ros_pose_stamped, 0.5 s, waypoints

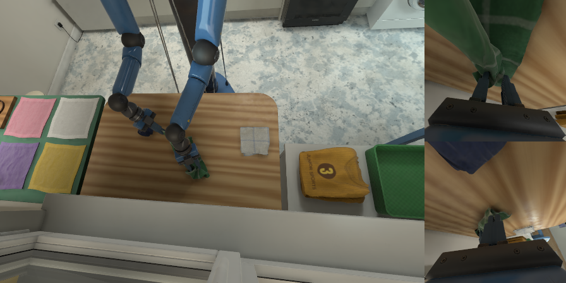R 505 -88 218, 22 54 -81, -93 37 -1, 2. L 661 81 180, 40 19 -90, -43 90 0, 30. Base. Camera 812 276 1028, -31 -14 -94, -8 99 -12
right_pose: {position: {x: 0.5051, y: -0.0883, z: 0.2180}, orientation: {x: -0.533, y: 0.788, z: 0.170, w: 0.258}}
right_gripper: {position: 0.0018}
left_pose: {position: {x: 0.6613, y: 0.0812, z: 0.1804}, orientation: {x: -0.214, y: 0.951, z: 0.049, w: 0.219}}
left_gripper: {position: 0.0297}
base: {forward: 0.0000, left: 0.0000, turn_left: 0.000}

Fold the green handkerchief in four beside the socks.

right_gripper: {position: 0.0047}
left_pose: {position: {x: 0.6526, y: 0.0807, z: 0.1997}, orientation: {x: -0.194, y: 0.955, z: 0.045, w: 0.220}}
left_gripper: {position: 0.0347}
base: {forward: 0.0001, left: 0.0002, turn_left: 0.000}
